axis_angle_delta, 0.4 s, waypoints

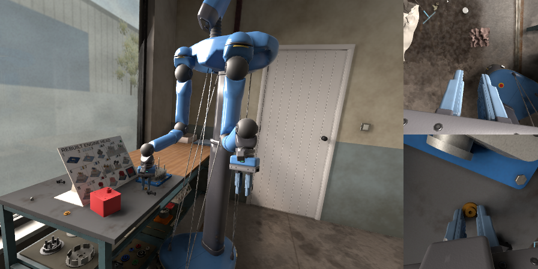R 363 -129 16, 1 0 -100, -89 46 -1, 20. L 286 471 226, 10 14 -98, 26 -96 -11, 24. Base. Camera 836 831 527, -66 -73 -17, -75 66 8

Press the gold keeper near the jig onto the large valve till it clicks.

right position: 0.0 0.0 0.0; rotation: 0.24 0.97 0.04 0.5; gripper: 0.0
left position: 0.0 0.0 0.0; rotation: 0.98 0.21 -0.02 0.5
base: 0.0 0.0 0.0
